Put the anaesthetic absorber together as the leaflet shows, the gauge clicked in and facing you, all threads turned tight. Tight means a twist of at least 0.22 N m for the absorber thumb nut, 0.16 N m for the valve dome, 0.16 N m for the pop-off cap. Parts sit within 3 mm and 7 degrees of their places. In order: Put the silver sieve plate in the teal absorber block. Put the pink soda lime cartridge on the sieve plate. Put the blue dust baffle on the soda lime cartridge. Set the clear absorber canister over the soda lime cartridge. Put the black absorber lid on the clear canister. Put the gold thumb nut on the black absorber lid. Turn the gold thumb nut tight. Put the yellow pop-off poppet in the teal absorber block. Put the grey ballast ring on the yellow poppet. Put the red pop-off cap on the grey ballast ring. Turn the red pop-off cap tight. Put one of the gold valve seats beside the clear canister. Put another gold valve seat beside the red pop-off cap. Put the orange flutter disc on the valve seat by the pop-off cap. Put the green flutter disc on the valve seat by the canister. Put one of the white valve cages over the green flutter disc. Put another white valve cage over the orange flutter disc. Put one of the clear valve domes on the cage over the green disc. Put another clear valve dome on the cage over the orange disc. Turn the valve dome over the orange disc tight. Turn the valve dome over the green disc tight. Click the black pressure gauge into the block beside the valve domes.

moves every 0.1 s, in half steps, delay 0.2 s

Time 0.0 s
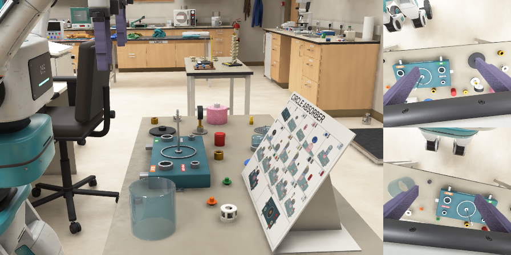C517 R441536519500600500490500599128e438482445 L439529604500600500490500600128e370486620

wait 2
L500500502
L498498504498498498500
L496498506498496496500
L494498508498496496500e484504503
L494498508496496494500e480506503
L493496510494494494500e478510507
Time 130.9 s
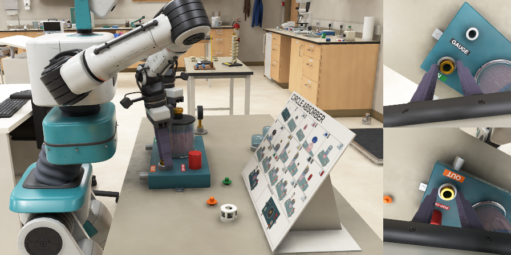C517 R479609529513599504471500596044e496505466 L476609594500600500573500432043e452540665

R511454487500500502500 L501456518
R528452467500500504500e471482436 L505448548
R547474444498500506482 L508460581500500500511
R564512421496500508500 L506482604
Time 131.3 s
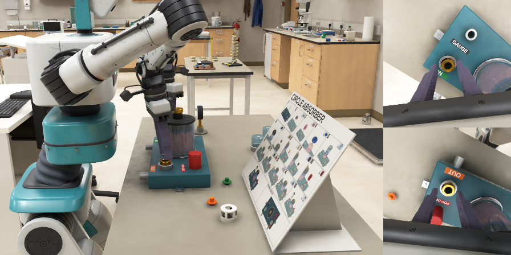C517 R480602528513599504471500596044e494502462 L476603595500600500573500432043e450537666

R575540410495500510500 L510502619
R579546406497500510500 L510514621
R577548408495500510500e473544434 L509518623
R573548414496500506500e479544453 L509518623
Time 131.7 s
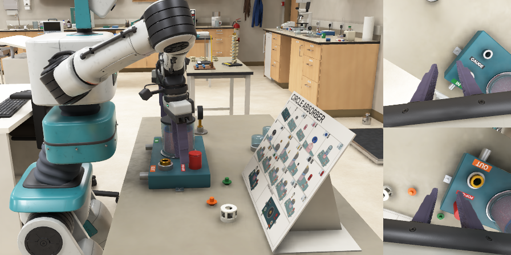C517 R494603512506600502471500596044e488509441 L478598617500600499573500432049e428537674

R558544435496500504500e488546465 L509520623
R534536460e497536482 L510520621
R517524481e500516494 L510520621
L509520623
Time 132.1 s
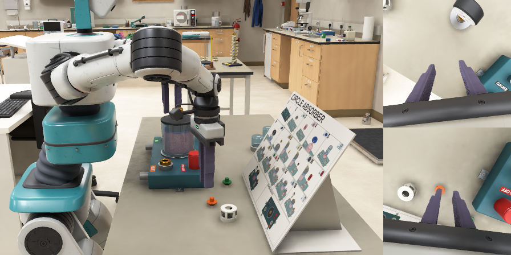C517 R509613495500600501471499596026e484520429 L479602644500600499573500432054e411538676

L509520623
L511520621
R500500500 L510522613
L510522603
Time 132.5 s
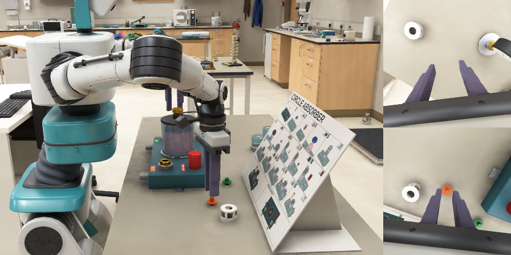C517 R511616492500600500471500596026e484522428 L480607671500600499573500432054e406538676

L510522581
L507522550
L507516522
L504506506
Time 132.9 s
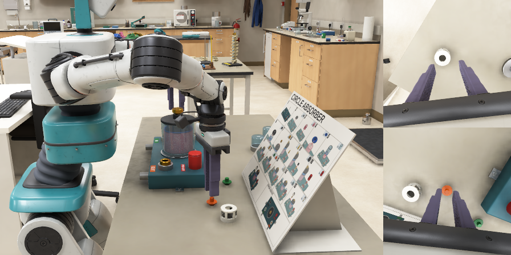C517 R511616492500600500471500596026e484522428 L481612694499600499573500432054e409539676

hold
hold
hold
R500514500
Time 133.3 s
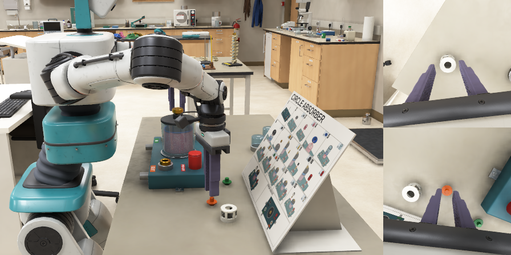C517 R511616492500600500471500596026e484522428 L482614697500600500573500432054e410539676

R500526500
R500526498
R500520500500500500482
R500512500
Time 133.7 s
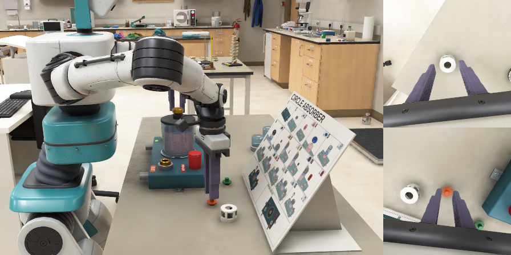C517 R511619492500600500471500596026e484523428 L482614697500600500573500432054e410539676

hold
R500500500
hold
hold
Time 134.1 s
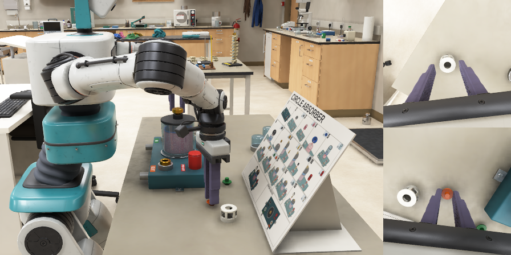C517 R511622492500600500471500596018e485524429 L482614697500600500573500432054e410539676

R500496500
R500480502
R496458506
R481436523
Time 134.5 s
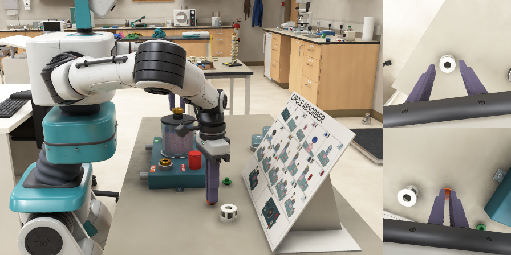C517 R511621492500600500471500596011e485524429 L482614697500600500573500432054e410539676

R462428542e501460516
R442442567e518458537
R427462586e533460558
R421476592e540464576
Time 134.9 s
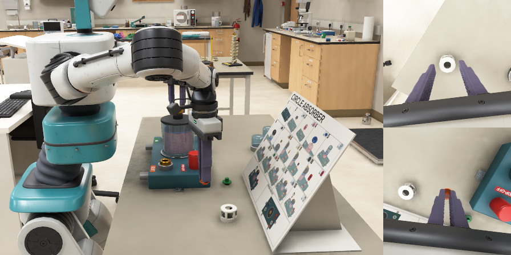C517 R505608499501600500471501596011e484518429 L482614697500600500573500432054e410539676

R421480592502500502500e538468584
R425484588e533472588
R434488579
R453500554
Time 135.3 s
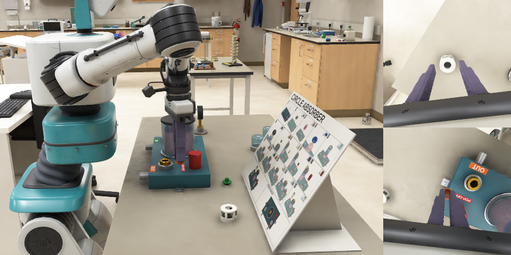C517 R488602519501600499471501596011e492510446 L482614697500600500573500432054e410539676

R474510531
R489510513
L500500500
hold
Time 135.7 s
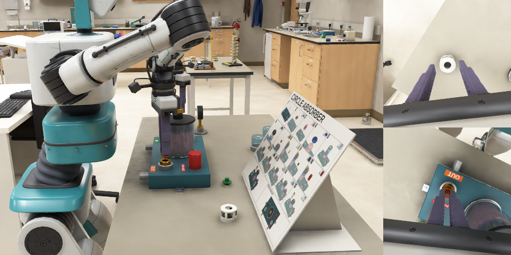C517 R478602529500600500471500596011e496507461 L482614697500600500573500432054e410539676

hold
R502506500
R502512500
R502516500
R500518500
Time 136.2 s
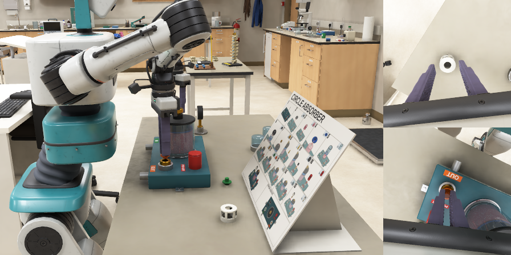C517 R479603529500600500471500596011e497507461 L482614697500600500573500432054e410539676

R500512500
R500504500
hold
hold
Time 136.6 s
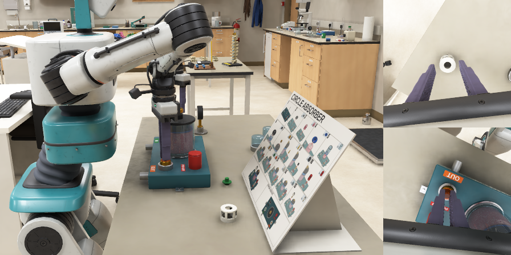C517 R479606529500600500471500596011e498509462 L482614697500600500573500432054e410539676

R500502500500500500513
hold
hold
R500500500
R500488500
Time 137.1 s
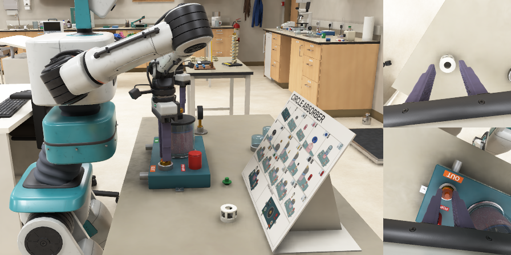C517 R479606529500600500471500596024e498509463 L482614697500600500573500432054e410539676

R502470500500498498500
R514450499502494494500
R532436496505488488500e474466467
R563446489507482482503e472476454
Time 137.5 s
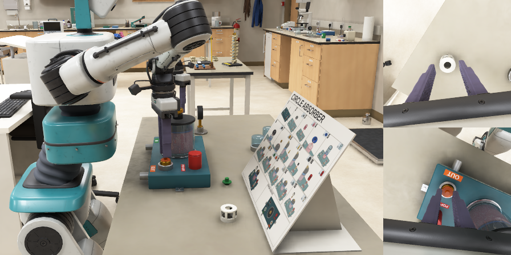C517 R479602529501600500470500595024e497508462 L482614697500600500573500432054e410539676

R599476487509476476500e481506443
R623500485514470471500e484528433
R629510485518466467500e480540425
R619520486518466467500e480550427
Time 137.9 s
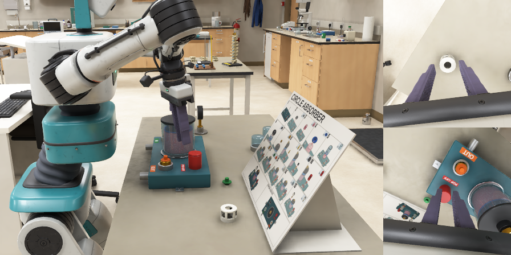C517 R496593527515598508455499589026e492504451 L482614697500600500573500432054e410539676

R603540490520470471500e481560437
R578562494517474477500
R546582496515478481500
R522580501513484487500
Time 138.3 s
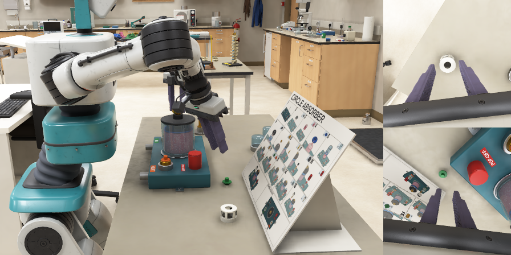C517 R521600525532590528435499576027e488515436 L482614697500600500573500432054e410539676

R506558502508490492500
R500530502
R498512502500500498500
R500504500500500498500
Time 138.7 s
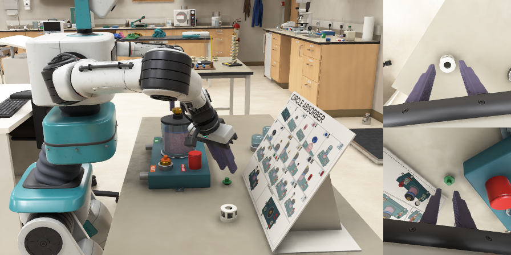C517 R525614525535585539427500568027e487527431 L482614697500600500573500432054e410539676

hold
R498500500
R498508502
R500520502
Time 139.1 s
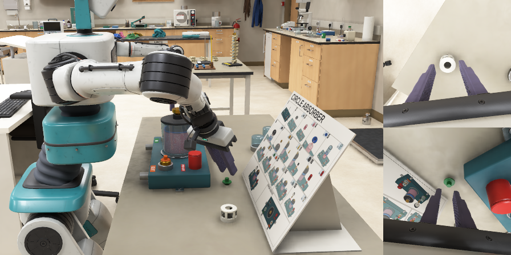C517 R525615525536585539427500568027e487529430 L482614697500600500573500432054e410539676

R500528500
R500524500
R500516502500500500481
hold
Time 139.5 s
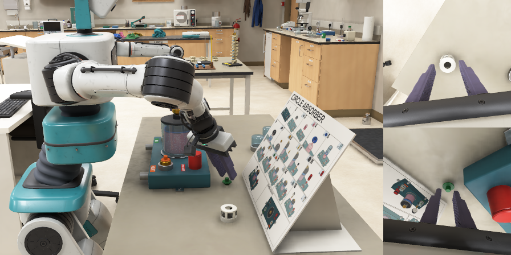C517 R525619525536585539427500568027e488531431 L482614697500600500573500432054e410539676

R500502500
hold
hold
hold
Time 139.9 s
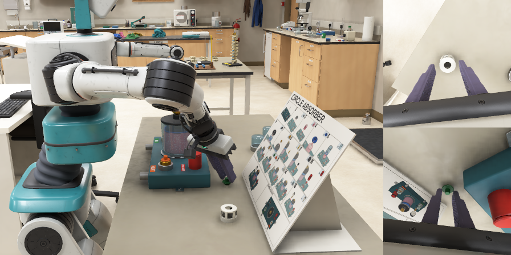C517 R525621525536585539427500568013e489532432 L482614697500600500573500432054e410539676

R500488500
R500470502500498500497e496474498
R503450524500492500497
R509436557500488500497
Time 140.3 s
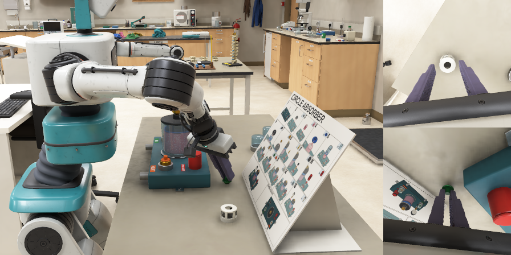C517 R525619525536585539427500568011e489532431 L482614697500600500573500432054e410539676

R513438587500484500497
R516454607500480500497
R516468619500478500504
R511476623500474500500e539488600
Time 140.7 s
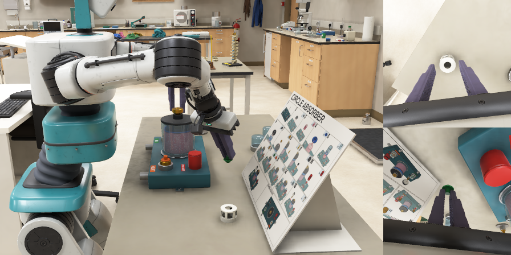C517 R527606539532585542420500560011e492523439 L482614697500600500573500432054e410539676

R499478622502470500500e531496598
R481476621502468500500e523502589
R454478612502468498500e516502581
R429478596502468498500e508498569
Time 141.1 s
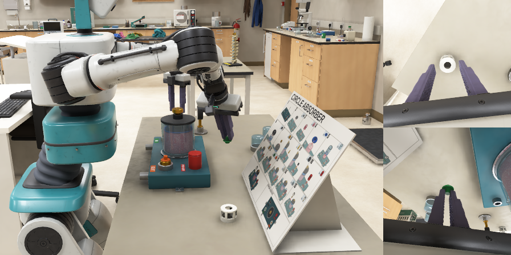C517 R527601567522585548409500542011e501520461 L482614697500600500573500432054e410539676

R408478577502468500500e503496554
R391480556500470500500e498486544
R381484544500472500500
R378488537500476500500
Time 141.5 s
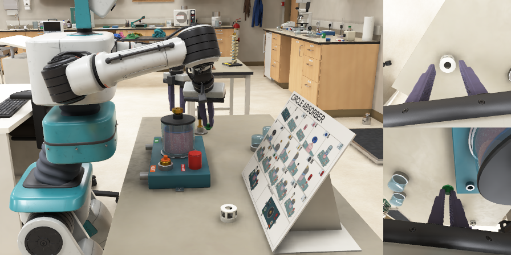C517 R510596586510585552402500519011e503520477 L482614697500600500573500432054e410539676

R384502532502480502500
R398520527502484502500
R427528520500488500500
R461532510500492500500
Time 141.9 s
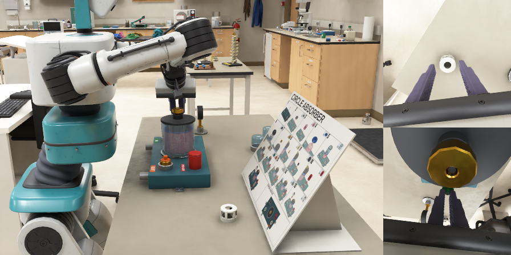C517 R484595594501585553400500502011e501517487 L482614697500600500573500432054e410539676

R486526501
hold
R500500500
hold
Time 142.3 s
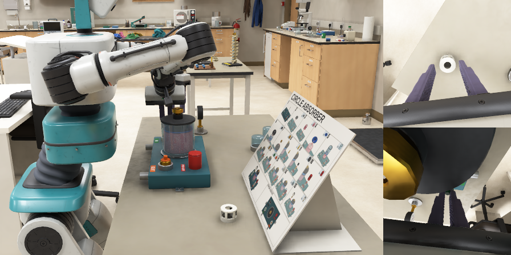C517 R476601596498585553400500497011e501519493 L482614697500600500573500432054e410539676

hold
R500500500500512500500e496488508
R502500500500526500500
R502500500500528500500
R502500500500522500500
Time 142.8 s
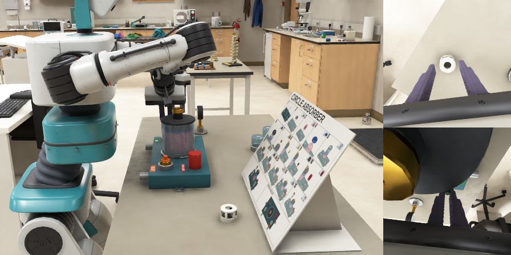C517 R476601596500585553400500500011e501518493 L482614697500600500573500432054e410539676

R502500500500512500500
hold
R500500500500502500500
hold
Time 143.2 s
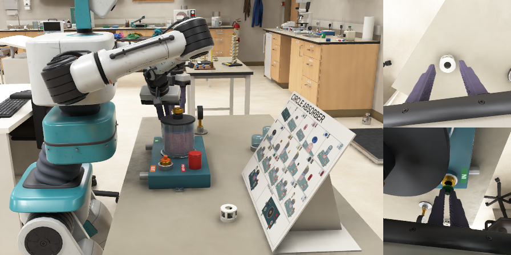C517 R476601596509585552401500517011e500517496 L482614697500600500573500432054e410539676

hold
R500506498
R498512498
R498518500
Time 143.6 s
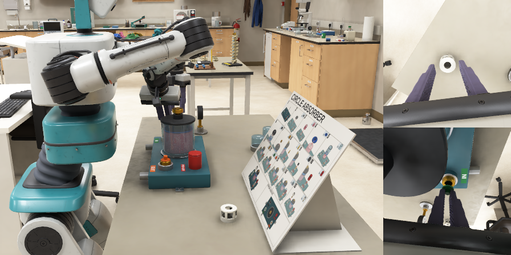C517 R476601596509585552402500518011e500517497 L482614697500600500573500432054e410539676

R500520500
R500512500
R500504500
hold
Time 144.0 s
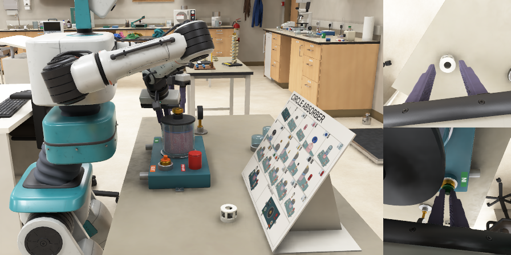C517 R476604595509585552402500518011e500519497 L482614697500600500573500432054e410539676

hold
R500500500500500500513 L500524498
L500546496
L498548498
L500536500500500500478
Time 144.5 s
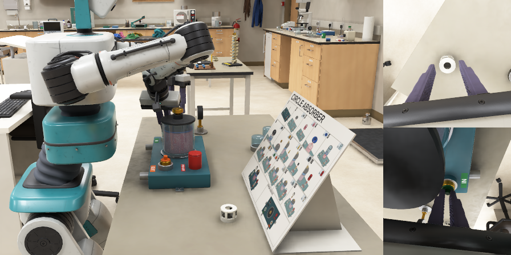C517 R476605595509585552402500518011e500519497 L482616697500600500573500432054e411539676

L500520500
hold
hold
hold
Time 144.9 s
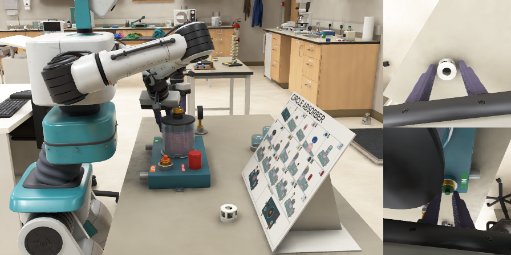C517 R476605595509585552402500518024e500519497 L482624696500600500573500432051e412540676

hold
R500496500
R500480500
R502458498498502500500
R508428492496508502500
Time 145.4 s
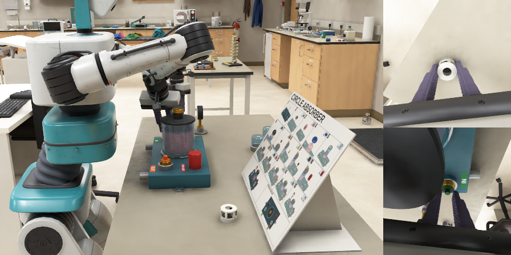C517 R476604595509585552402500518024e500519497 L482624696500600500573500432040e412540676

R517402487494512502530 L500496500
R534398472492514502500 L500480498
R555410455490518501500 L500460492
R573440438490520503500 L498444464502500498500
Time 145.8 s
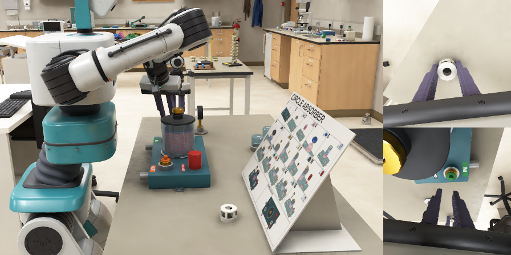C517 R478589594511586550403500523024e498510494 L482624696500600500573500432040e412540676

R586472427490520505500e500492432 L496436432
R593500419490522505500e501502436 L493446405502500498500
R595518419488526505500 L492462389
R591532419488528505500 L490476381500500498500
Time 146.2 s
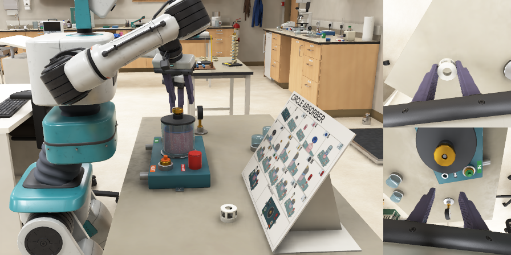C517 R494575581516590541407500536054e497504480 L482612689501600501573500432040e407539676

R585538414488530507500 L491484377502500498500
R575540406486530507500 L491486377502500498500
R566540399485532509500e496512458 L491486377502500496500
R554540395487532509500e493510452 L491488377
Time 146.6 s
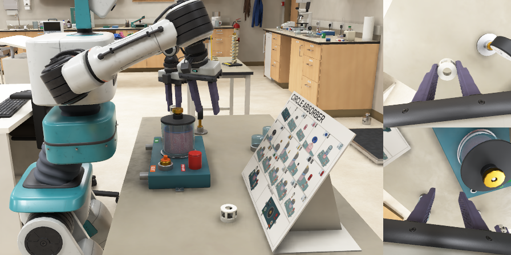C517 R514581563518594529417499555054e498508469 L480606663503600504573501432040e404538676

R542538390487532509500e491514447 L491488377500500498500e562496499
R528540385489530511500e487516443 L493486377502500496500
R514540383489530511500 L492484379502500496500
R500538382491528512500 L489488377502500498500
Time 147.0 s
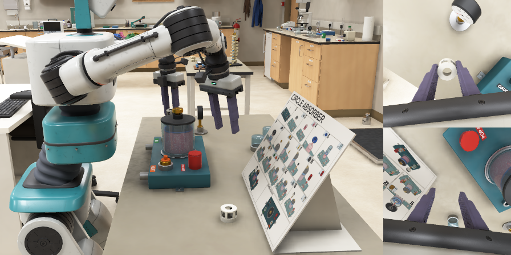C517 R527590540516597516432500574054e497511458 L478603636506600507573500432040e414538676

R492538383491526512500 L490488379
R484536383493524510500e464516430 L492492389500500500500
R478536385493522510500e456518426 L493498403500500500500
R476536385495520510500e452522429 L494504434500500498500
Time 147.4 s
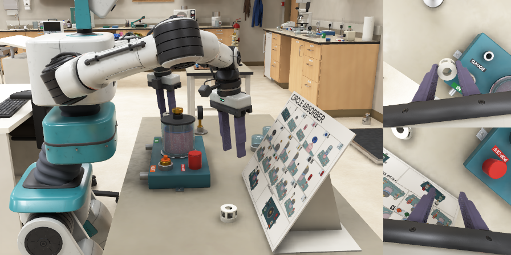C517 R528599513510599506450499587054e492516442 L477600610509599510573500432040e439536671

R476538387495516510500 L496508464
R477536399496514506500 L499506484
R481534413496512506500 L500502494
R487528439498508506500 L500502498
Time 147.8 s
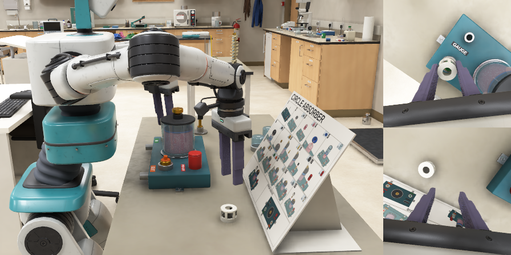C517 R523607488503600502464499593054e481521425 L476600594510599511573500432040e457535662

R494522466498506502500
R497512486
hold
hold
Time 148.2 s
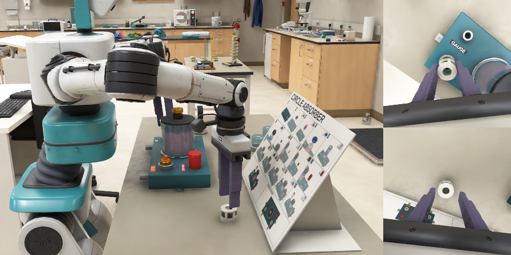C517 R521613473500600501470499596054e474526418 L476601593510599510573500432040e457535661

R502524500 L500516500
R502546500 L500530498
R500546502e510520505 L500526498
R500534500500500500478e508518504 L500514500
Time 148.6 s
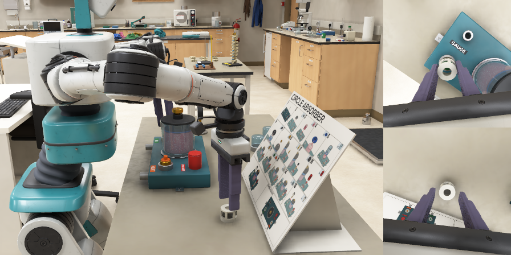C517 R520616473500600500471500596054e474526418 L476602594510599510573500432040e457536661

R500520500e504510502 L502506502e500496502
Re502508500 L506504504
L504504504
R500500500 L500508502498500502500
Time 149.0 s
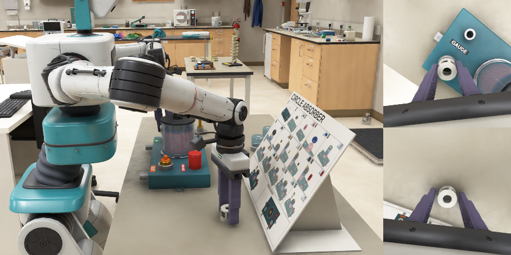C517 R520624473500600500471500596042e476530419 L476606593510599510573500432040e458538661

L500512500489500511500
R500496500 L500512498481500519500
R498484502 L500508498485500513500
R493470510
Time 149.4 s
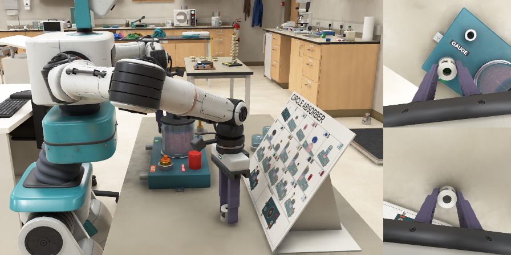C517 R520624473500600500471500596040e476530418 L476608594506600507573500432040e455538663

R476460535500500502500 L498500500
R457452562500500504500
R444450579498500506500e528468530
R437454589498500508500e540462544
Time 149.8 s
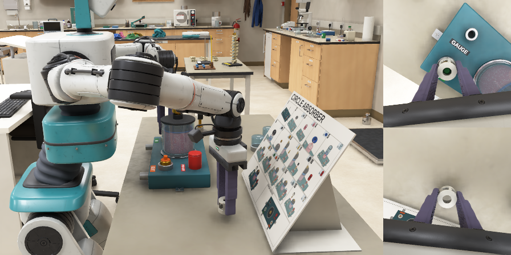C517 R518618476500600500471500596040e476529419 L476609594500600500573500432040e452540665

R435456591498500508500
R435456591500500508500
R433456591499500510500
R433456593499500510500e542462574
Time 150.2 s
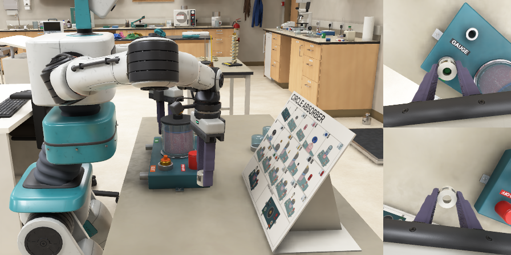C517 R504607495496600498471501596040e483521428 L476609594500600500573500432040e452540665

R435458593500500508500e538460582
R437464591500500506500e533468586
R444488579500500506500e530484580
R456510564e524496567
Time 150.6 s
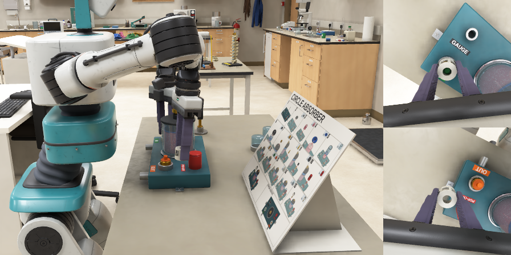C517 R489598515490599496471501596040e492513445 L476609594500600500573500432040e452540665

R474522539502500504500e516506541
R491524516
R500518504
R500508502
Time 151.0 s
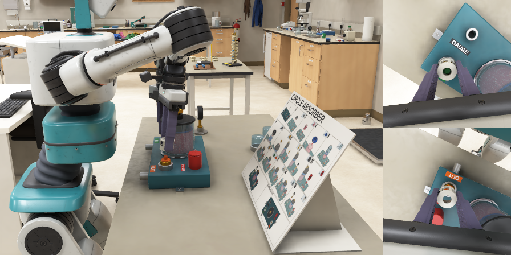C517 R479598529487599495471501596040e498511460 L476609594500600500573500432040e452540665

R500502500
hold
hold
R500516500 L500500500500500500513
